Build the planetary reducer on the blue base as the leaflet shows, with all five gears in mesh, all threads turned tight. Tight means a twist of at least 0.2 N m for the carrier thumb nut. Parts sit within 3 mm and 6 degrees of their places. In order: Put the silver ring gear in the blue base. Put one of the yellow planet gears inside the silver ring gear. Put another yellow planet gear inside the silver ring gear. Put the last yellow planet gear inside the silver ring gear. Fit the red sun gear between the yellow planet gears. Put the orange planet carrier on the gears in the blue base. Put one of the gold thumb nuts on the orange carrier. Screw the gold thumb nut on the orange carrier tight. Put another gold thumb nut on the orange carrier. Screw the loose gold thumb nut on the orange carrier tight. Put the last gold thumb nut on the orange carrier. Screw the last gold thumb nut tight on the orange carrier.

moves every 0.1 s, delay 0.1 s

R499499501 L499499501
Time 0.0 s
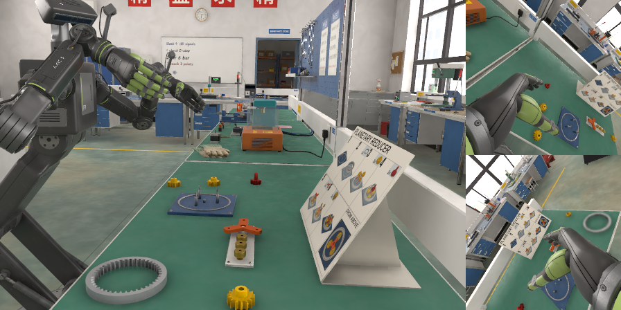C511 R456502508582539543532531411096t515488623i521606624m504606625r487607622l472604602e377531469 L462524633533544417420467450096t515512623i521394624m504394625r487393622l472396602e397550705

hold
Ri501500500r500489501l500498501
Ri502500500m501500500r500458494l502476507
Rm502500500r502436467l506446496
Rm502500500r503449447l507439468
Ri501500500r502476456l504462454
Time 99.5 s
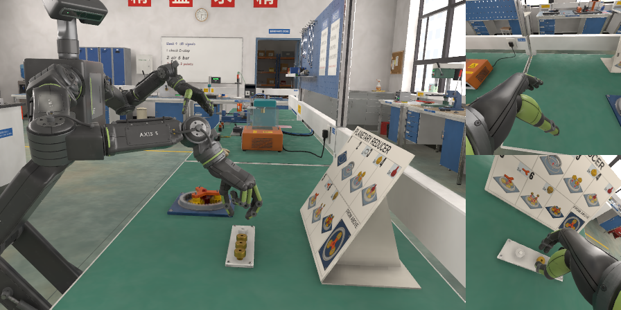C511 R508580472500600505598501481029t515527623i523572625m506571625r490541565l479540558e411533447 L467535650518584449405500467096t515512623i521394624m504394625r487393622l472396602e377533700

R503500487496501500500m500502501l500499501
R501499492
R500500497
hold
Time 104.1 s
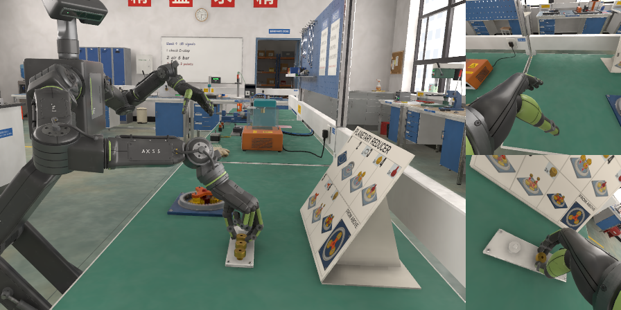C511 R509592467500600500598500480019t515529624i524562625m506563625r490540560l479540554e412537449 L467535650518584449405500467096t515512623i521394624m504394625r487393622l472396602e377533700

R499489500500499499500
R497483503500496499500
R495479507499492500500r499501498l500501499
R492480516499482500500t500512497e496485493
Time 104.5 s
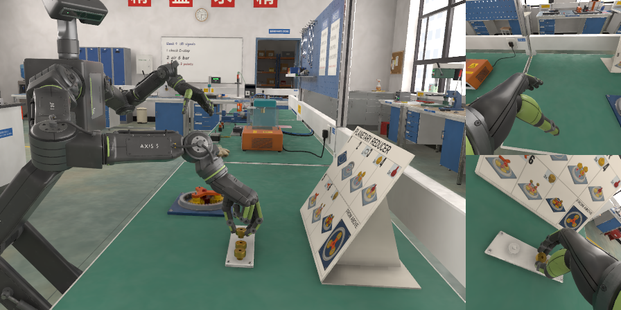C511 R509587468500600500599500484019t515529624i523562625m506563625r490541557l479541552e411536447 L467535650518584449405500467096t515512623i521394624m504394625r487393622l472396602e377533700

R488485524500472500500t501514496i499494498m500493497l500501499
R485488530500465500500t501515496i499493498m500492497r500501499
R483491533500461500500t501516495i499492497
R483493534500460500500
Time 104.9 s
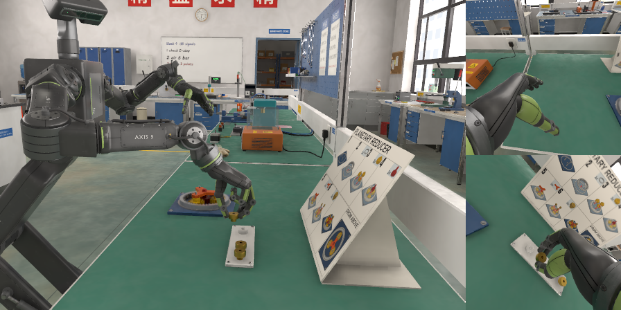C511 R503581479500600499596500528018t515529624i523562625m506563625r490542556l478542551e409530445 L467535650518584449405500467096t515512623i521394624m504394625r487393622l472396602e377533700

R483494534501460500500r500501500
R483494535501460500500
R483494534500460500500
R483495534500460501500
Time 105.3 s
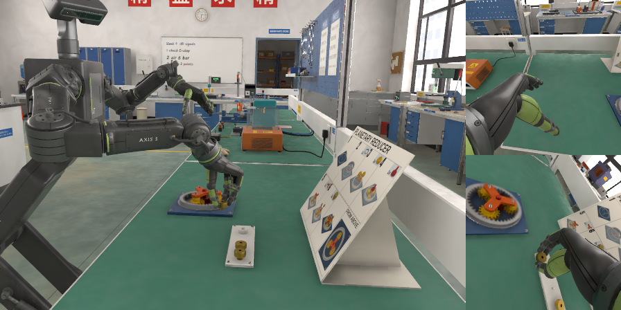C511 R496579493501600500564500577018t515530624i524562625m506563625r490543556l478542551e411531446 L467535650518584449405500467096t515512623i521394624m504394625r487393622l472396602e377533700

R483496535500459501500
R483497535500460500500
R482496534500460500500
R483496533500460500500
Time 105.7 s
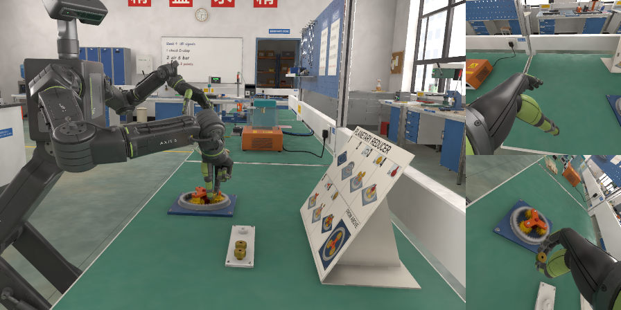C511 R487577510500600500501500600018t515530624i524562625m506563625r490543556l478542551e423538455 L468536650518584449405500467096t515512623i521394624m504394625r487393622l472396602e377533700

R483497533500461500500t500514496i499494498
R484497532500463500500t500516496i499493498m500491497
R485497529500466501500t499511497i499496499m500494498
R487499525500471501500t500511497
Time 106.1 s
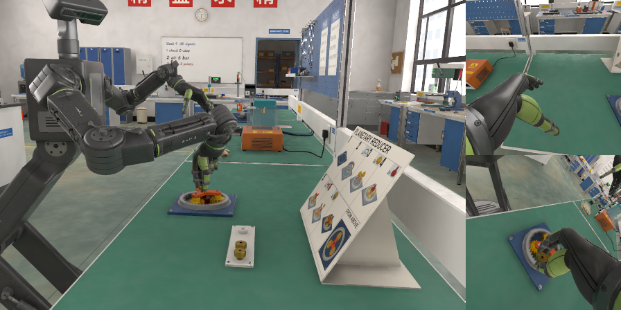C511 R481576522500600501452500588018t515530624i524562625m506563625r490543556l478542551e432541463 L467536650518584449405500467096t515512623i521394624m504394625r487393622l472396602e377533700

R489501521500476500500e517499519
R492502516500481500500e514495513
R494502511500486500500i499495498m500493497e511493508
R496503506500492500500e506496505
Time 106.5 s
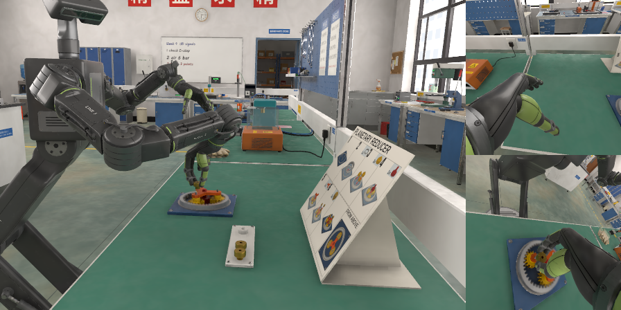C511 R477577530500600500425499566018t515529624i524562625m506564625r490543556l478542551e440540472 L467536650518584449405500467096t515512623i521394624m504394625r487393622l472396602e377533700

R498501502500497500500
Ri499496499
R498501499
hold
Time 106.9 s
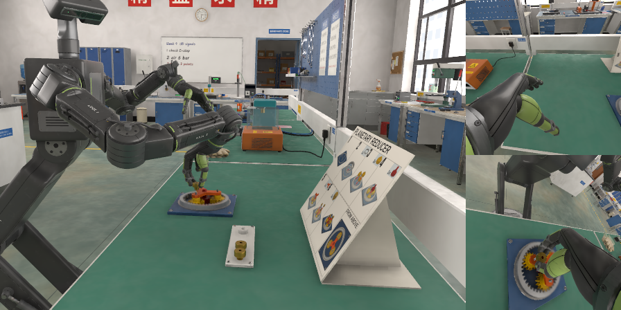C511 R476578532499600500422500563019t515529624i523562625m506563625r490543556l478542551e441539473 L467536650518584449405500467096t515512623i521394624m504394625r487393622l472396602e377533700

R499500499
hold
R500500500
hold
hold
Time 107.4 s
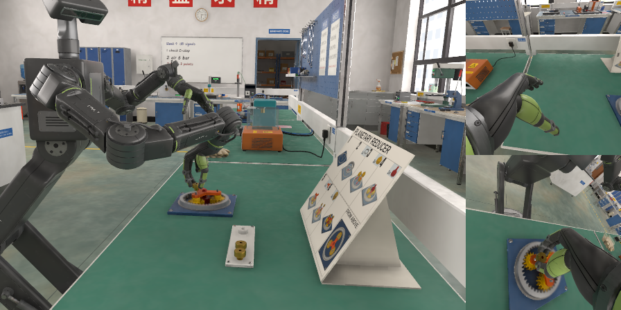C511 R476578532499600500422499563019t515529624i523562625m506563625r490543556l478542551e441540473 L467536650518584449405500467096t515512623i521394624m504394625r487393622l472396602e377533700

hold
hold
hold
R499499498
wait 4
R498499499501500499500
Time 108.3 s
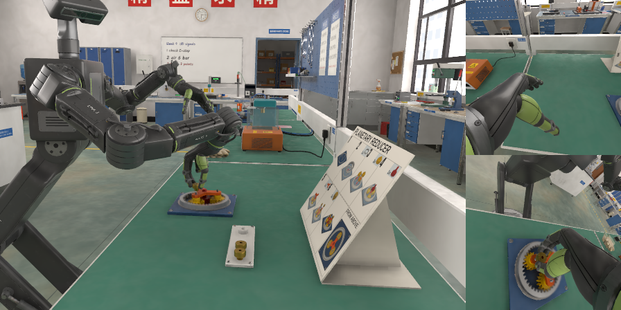C511 R476579531499600500422500563019t515529624i523562625m506563625r490543556l478542551e441540473 L467536650518584448405500467096t515512623i521394624m504394625r487393622l472396602e377533700

R498500498
R498502498
R498503499501500500500
R499503499
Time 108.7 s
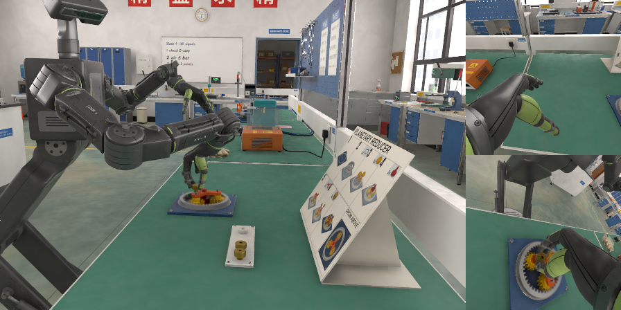C511 R476580531500600501422499563019t515529624i523562625m506563625r490543556l478542551e440540472 L467536650518584449405500467096t515512623i521394624m504394625r487393622l472396602e377533700

R499502499
R499501500
hold
Rt501512497m500492497
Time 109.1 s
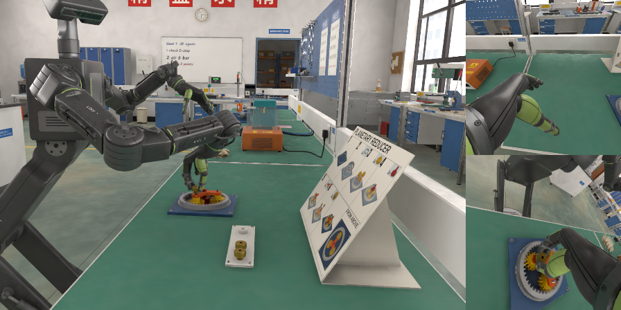C511 R476581531500600502422499563019t514529624i523562625m506564625r490543556l478542551e440541472 L467536650518584448405500467096t515512623i521394624m504394625r487393622l472396602e377533700

Rt501511497m500493497
hold
R499499499500502500500
R499499499500512500500
R499499499500525500500
R498499499500541500500
R498499499500552500500t502513497i500495499m500492497
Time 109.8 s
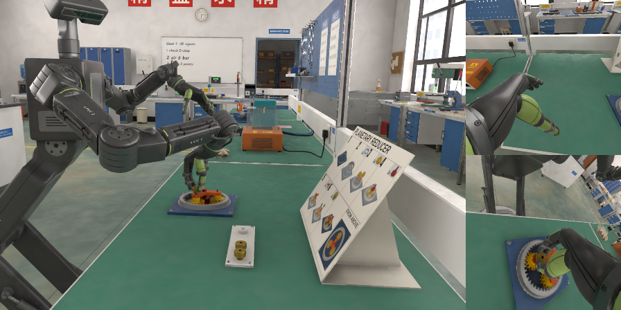C511 R476581531500600501435499576019t514529624i523562625m506564625r490543556l478542551e437541469 L467536650518584448405500467096t515512623i521394624m504394625r487393622l472396602e377533700

R499499500501556500500t502514496i499494498m500490496
R499499500501555499500t503516495i499493498
R499499500501552499500
R499499500501548500500
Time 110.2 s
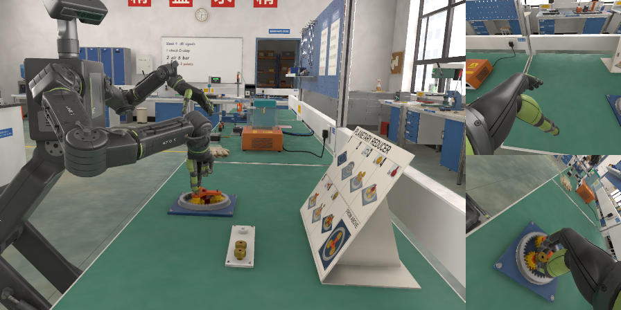C511 R476581531501600500509500600018t514530624i524562625m506564625r490543556l478542551e422540456 L467535650518584448405500467096t515512623i521394624m504394625r487393622l472396602e377533700

R499499500501545500500m500489495
R499499500500545500500
R499499500500546500500
R499499501500549500500
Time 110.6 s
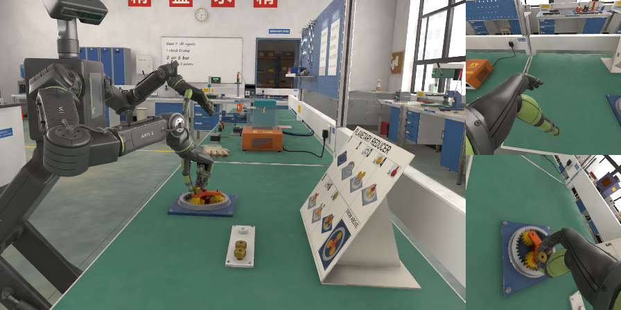C511 R476581532501600499571500571018t515531624i524563625m507564625r490543556l478542551e416540452 L468536650518584449405500467096t515512623i521394624m504394625r487393622l472396602e377533700

R500499500500554500500
R500499500500551500500
R500499500500541500500
R500499500499526500500
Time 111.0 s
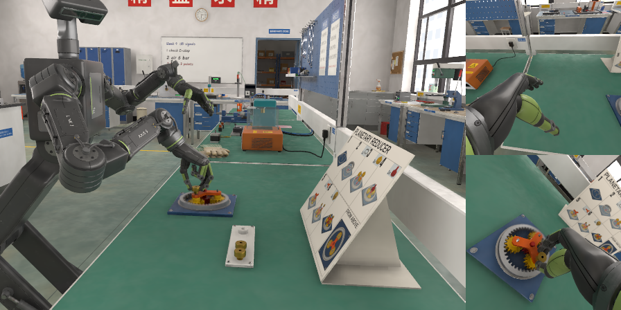C511 R476581532500600500600500504018t515530624i524562625m507564625r490543556l478542551e421552462 L467536650518584449405500467096t515512623i521394624m504394625r487393622l472396602e377533700

hold
hold
Rt502510497i499496499m499492497
hold
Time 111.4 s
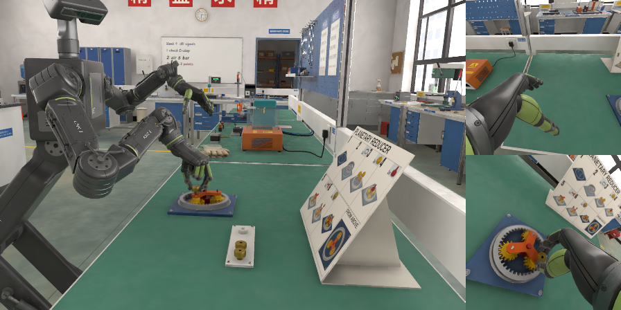C511 R476581532500600499598500481018t515530624i524562625m507564625r490543556l478542551e424556469 L467536650518584449405500467096t515512623i521394624m504394625r487393622l472396602e377533700

R499499499t501505499i500498500m500496499
Rt499500500i500500499m501500500
Rt499498500i500502500m501503500
Rt500496500i500504500m500505500
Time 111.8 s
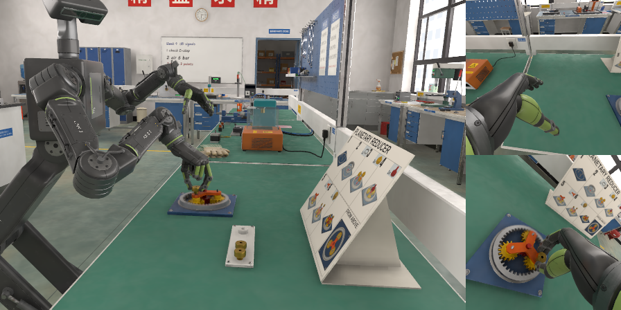C511 R476581532500600499598500482021t515528624i524563625m507565625r490543556l478542551e424556469 L467536650518584448405500467096t515512623i521394624m504394625r487393622l472396602e377533700

Rt500497500i500504500
Rm500502500
Ri500503500r500498503l501498502
Rt500499500r500497504l501497503
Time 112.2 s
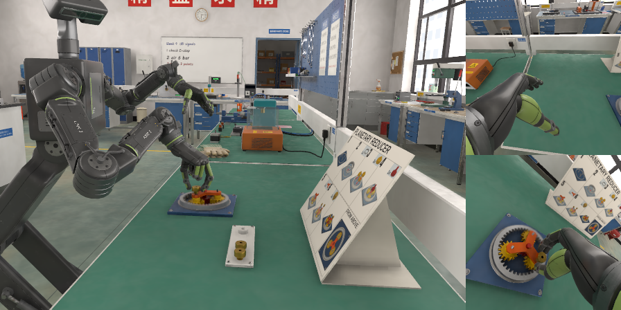C511 R476581532500600499598500482028t515525624i524567625m507569625r490543556l478542551e424556469 L467536650518584448405500467096t515512623i521394624m504394625r487393622l472396602e377533700

R499499499501493500500m499500500r500498506l500498505
R500500498501481500500
R500500497501466500500r500500503l500500503
R499500498501452500500r500500502
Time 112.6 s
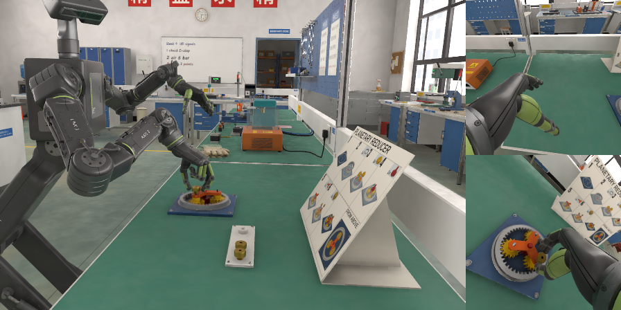C511 R477581532500600499600500502029t515525624i524569625m506569625r490541562l478539556e422554465 L467536650518584448405500467096t515512623i521394624m504394625r487393622l472396602e377533700

R498499498501448500500r500500502l501500502
R499498499501450500500r500500502
R500498500501453500500r500500502l500500502
R500499500501455499500r500500502
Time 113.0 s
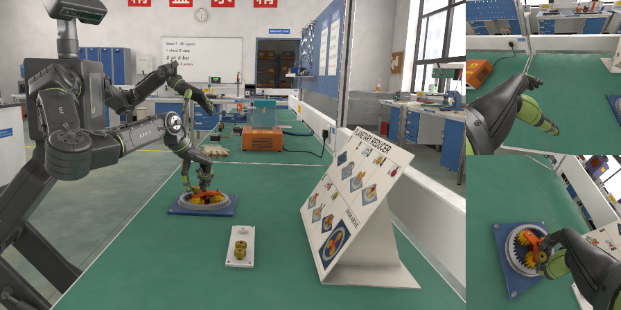C511 R476581531499600499573501569029t515525624i524569625m506569625r490540564l479539558e416541453 L467535650518584449405500467096t515512623i521394624m504394625r487393622l472396602e377533700

R500499499501455499500l500500501
R499499499500453500500
R499499500500449500500
R499499501500445500500t500504500i500496500m500495500
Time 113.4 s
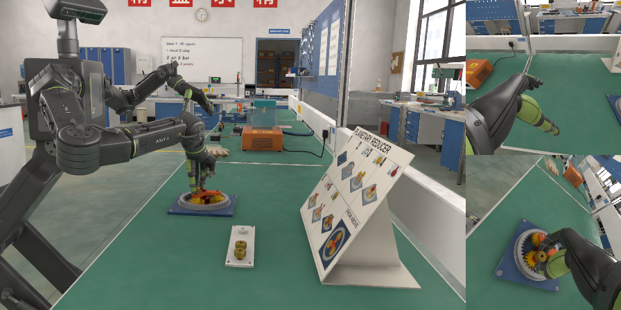C511 R476581531500600499511501599029t515525624i524569625m506569625r490540566l478539560e421539454 L467535650518584449405500467096t515512623i521394624m504394625r487393622l472396602e377533700

R499499501500443500500
R499499500500447500500t500504500i500496500m500495500
R498499500500458500500t500504500i500496500m500495500
R498499499500478500500t500499500i500496500m500499500
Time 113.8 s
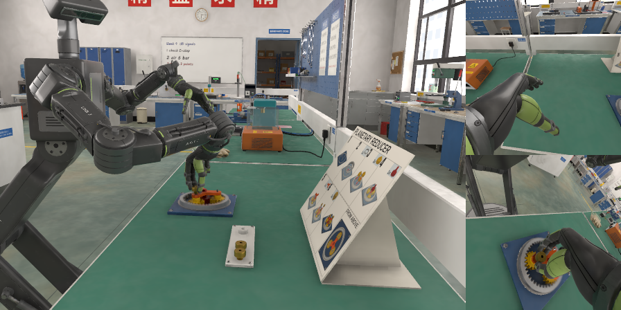C511 R476581532499600500437499578022t515528624i524565625m506564625r490540566l478539560e436541468 L468536650518584449405500467096t515512623i521394624m504394625r487393622l472396602e377533700

R499499499500504499500i500496500
R499500499500528499500t500504499i499499500m500498499e483499480
R499500498500546500500t500512498i499497499m500494498r500500498l501500498
R500499498500555500500t501517496i498494498m500491497r500500497
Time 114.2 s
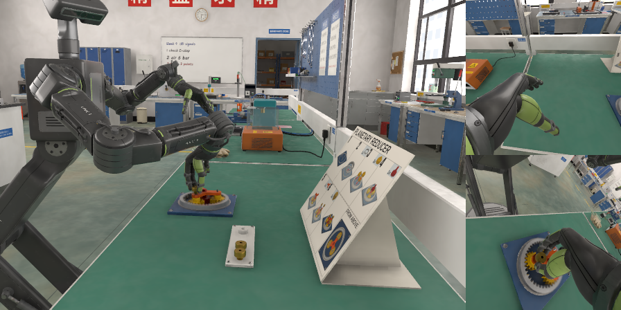C511 R476581532500600500451500587021t515527624i524563626m506563625r490540566l478539560e436541467 L467536650518584448405500467096t515512623i521394624m504394625r487393622l472396602e377533700

R500499499500556500500t502517495i499492497m500490496l501500497
R500499499501555500500t503518494i498490496m500488495r500500497l501500497
R500498500501552500500r500500497
R499498500501549500500m499488495r500500497l500500498e478513495
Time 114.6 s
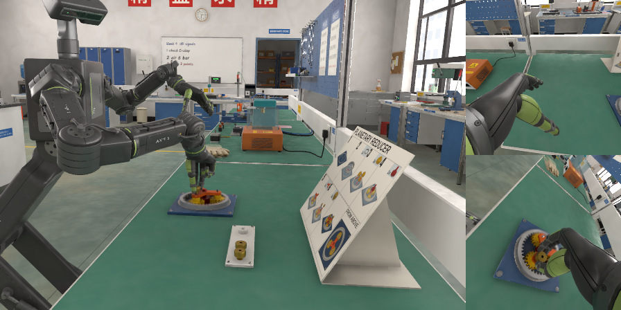C511 R476581531499600500539501592018t515530624i524563625m507563625r490540562l479539556e420538453 L467536650518584448405500467096t515512623i521394624m504394625r487393622l472396602e377533700

R499498500500550499500i499490497r500500497l500500498e480537510
R500498499500552500500e488541519
R500498499500555500500r500501497l500501498
R500499499500557499500t501516495i498491497m500490496r500500498
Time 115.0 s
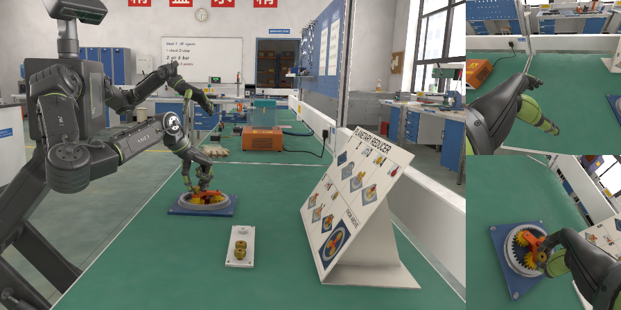C511 R476581531499600500587501549018t516530624i524563625m506563625r490540559l479539554e414550456 L467535650518584449405500467096t515512623i521394624m504394625r487393622l472396602e377533700

R500498499500550499500t500507498i499496499m500496498r500500499
R500498499500538500500t499500500i500501500m500501500r500499502l500499501
R500498499499514500500t500498500i500503500m500503500
R499498499499488500500t500497500i500505500m500505500r500500501
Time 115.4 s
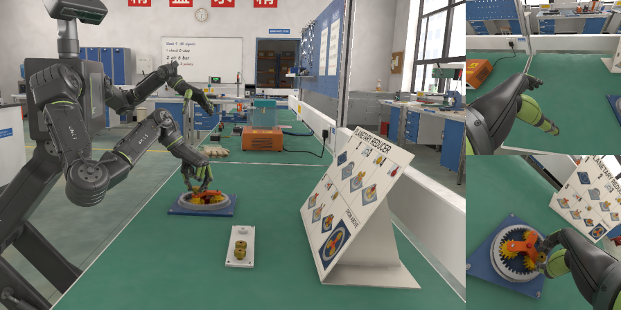C511 R476581532500600501599500486021t515528624i524563625m506564625r491540559l479539553e418562470 L467536650518584448405500467096t515512623i521394624m504394625r487393622l472396602e377533700

R499499499500465500500t501497500
R499500499500450500500
R498500499500447500500t500499500i500501500m500502500r500500502l501500502
R499498500501449500500i500501500r500500503l500500503e497467474
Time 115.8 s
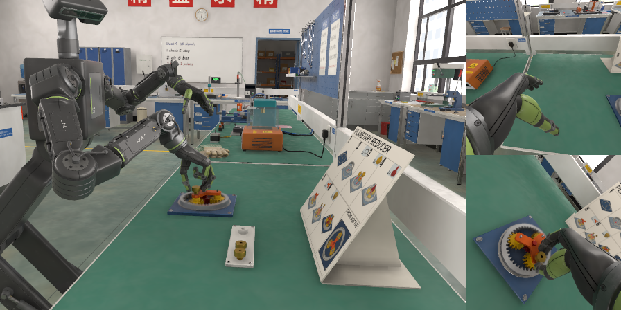C511 R476581531499600499592501540028t516524624i524568625m506568625r491540559l479539554e415555461 L467535650518584448405500467096t515512623i521394624m504394625r487393622l472396602e377533700

R499498500501450500500i500501500r500500504l500500503
R500499500501451500500r499501503l500500503
R500499500501451500500r499500503l500500503
R500499500501448500500
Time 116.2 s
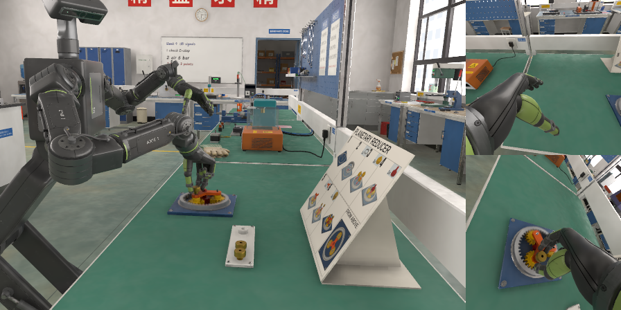C511 R476581531499600499541501591029t515524624i524569625m506569625r490540564l479539558e417544455 L467536650518584449405500467096t515512623i521394624m504394625r487393622l472396602e377533700

R499499500501445499500t500505500i500496500m500495500r500500502
R499499500501442499500
R499499500500443500500i500496500m500495500
R499499500500453500500t500504500i500496500m500495500
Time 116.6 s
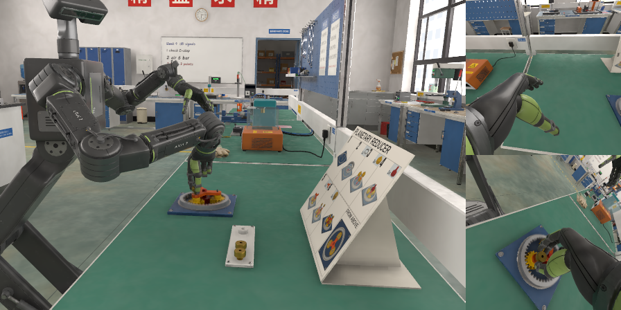C511 R476581531500600500460500592022t516528624i524565625m506565626r490540566l478539559e429545464 L468536650518584449405500467096t515512623i521394624m504394625r487393622l472396602e377533700

R498498500500466500500t499499500i499495500m500499500e522493519
R498499499500491500500t499501500i499500500m500499500e507491501
R499499499500517500500t500509498i499498499m500497498r500500499
R499499499500538500500t501516495i499496498m500493497r500500497l501501497
